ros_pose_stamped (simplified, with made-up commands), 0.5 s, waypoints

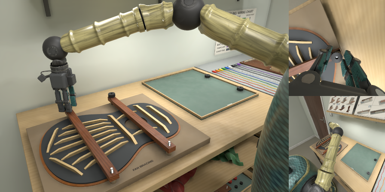R 849 261 82, 0 0 -100, 65 -76 0, 38. Base. Camera 63 554 501, 66 -60 -45, -68 -73 -2
pose: {position: {x: 0.8488, y: 0.2612, z: 0.0822}, orientation: {x: 0.938, y: 0.347, z: -0.001, w: 0.002}}
gripper: {position: 0.0378}
base: {forward: 0.0000, left: 0.0000, turn_left: 0.000}

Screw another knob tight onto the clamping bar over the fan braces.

pose: {position: {x: 0.8488, y: 0.2612, z: 0.0816}, orientation: {x: 0.637, y: 0.771, z: -0.002, w: 0.002}}
base: {forward: -0.0001, left: 0.0001, turn_left: 0.000}
